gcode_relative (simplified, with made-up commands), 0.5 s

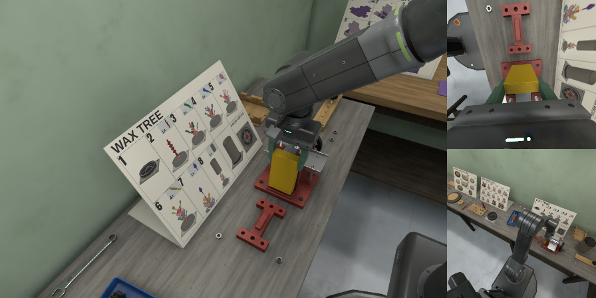R 468 -105 139, 2 0 -100, 100 0 2, 64. Camera 326 355 626, 42 -59 -69, -84 -54 -5

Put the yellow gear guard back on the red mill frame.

G91 G1 X-4.1 Y0.2 Z-5.5 A-0.3 B-0.5 C0.0 S52.3
